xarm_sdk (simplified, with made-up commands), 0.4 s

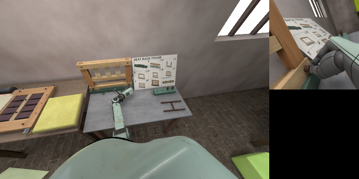R 646 -442 80, 69 -61 -38, -55 -79 26, 0, tips 17 50 148, 23 60 150, 8 54 76, -13 52 68. Base. Head -40 50. Camera 86 -48 834, 49 -41 -76, -64 -77 0
arm.set_servo_cartesian([646.1, -442.4, 79.5, 145.6, -62.3, -3.5])
arm.set_gripper_position(0)
arm.move_thumb(16.8, 49.5, 148.0)
arm.move_index(22.7, 60.1, 149.8)
arm.move_middle(8.0, 53.9, 76.2)
arm.move_ring(-13.4, 51.9, 67.8)
base.move(0.0, 0.0, 0.0)
head.move(-40.0, 50.0)

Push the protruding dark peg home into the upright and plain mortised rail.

arm.set_servo_cartesian([631.1, -431.0, 79.3, 145.6, -62.4, -3.1])
arm.move_thumb(24.7, 85.9, 128.8)
arm.move_index(30.7, 21.2, 126.8)
arm.move_middle(8.0, 53.9, 75.2)
arm.move_ring(-13.4, 51.9, 66.8)
base.move(0.4, 0.0, 0.0)
head.move(-39.9, 50.0)
